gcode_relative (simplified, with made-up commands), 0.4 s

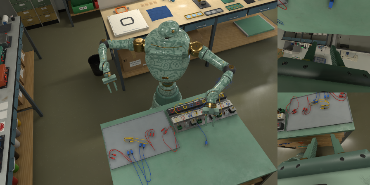R 460 -380 241, 57 42 -71, 58 -82 -1, 40. L 634 392 194, 82 3 -57, -4 100 0, 40. Base. Camera 1561 213 1640, -61 -21 -77, -22 97 -9

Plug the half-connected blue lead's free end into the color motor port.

M100 (base) -0.3 -0.3 -0.7
